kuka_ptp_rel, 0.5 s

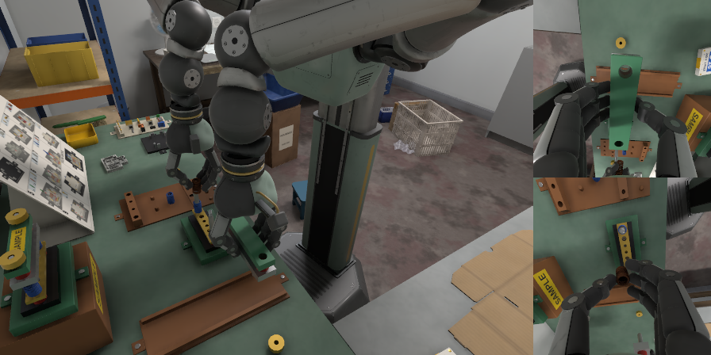R joints 111 3 -109 94 -71 19 18, 492 43 191, 1 -1 -100, -95 31 -1, 16, tips 0 -17 144, 23 13 146, 0 17 147, -23 14 146. L joints 124 40 -130 105 -68 20 -42, 529 269 202, 0 1 -100, 98 -21 0, 25, tips 0 21 144, 23 -22 146, 0 -22 146, -23 -22 146. Torso joints 742. Base. Camera 750 564 600, -54 -61 -58, -75 66 0

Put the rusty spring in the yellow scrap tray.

R: PTP_REL {A1 0.89, A2 17.62, A3 -4.15, A4 12.82, A5 -0.54, A6 -6.17, A7 7.34}
R: GRIP(0.0)
R: SET_thumb({thumb_x 0.0, thumb_y 0.4, thumb_z 0.5})
R: SET_index({index_x 0.0, index_y -1.5, index_z 0.0})
R: SET_middle({middle_x 0.0, middle_y -2.1, middle_z -1.0})
R: SET_ring({ring_x 0.0, ring_y -1.7, ring_z 0.1})
L: PTP_REL {A1 0.14, A2 0.21, A3 -0.06, A4 0.03, A5 -0.05, A6 0.07, A7 -0.19}
L: GRIP(10.7)
SET_torso({t1 -1.0})
